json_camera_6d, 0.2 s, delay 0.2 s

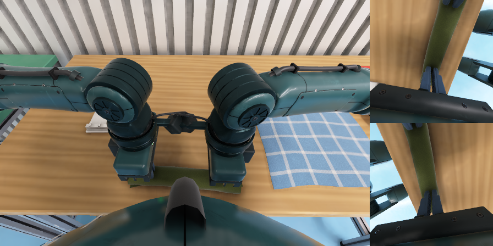R 63 105 369, -1 65 76, 4 -76 65, 6. L -76 99 374, 0 66 75, -3 75 -66, 6. Base. Head 0 49. Camera 378, 0 -66 -75
{"right": {"position": [0.063, 0.105, 0.369], "rotation": [-0.999, -0.035, 0.021, 0.040, -0.760, 0.649], "gripper": 0.006}, "left": {"position": [-0.076, 0.099, 0.374], "rotation": [0.999, 0.022, -0.026, -0.034, 0.752, -0.658], "gripper": 0.006}, "base": [0.000, 0.000, 0.000], "head": [0.000, 0.849]}

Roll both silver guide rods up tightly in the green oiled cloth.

{"right": {"position": [0.063, 0.119, 0.362], "rotation": [-0.999, -0.033, 0.023, 0.039, -0.754, 0.656], "gripper": 0.008}, "left": {"position": [-0.076, 0.112, 0.365], "rotation": [0.999, 0.023, -0.026, -0.034, 0.747, -0.664], "gripper": 0.008}, "base": [0.000, 0.000, 0.000], "head": [0.000, 0.849]}
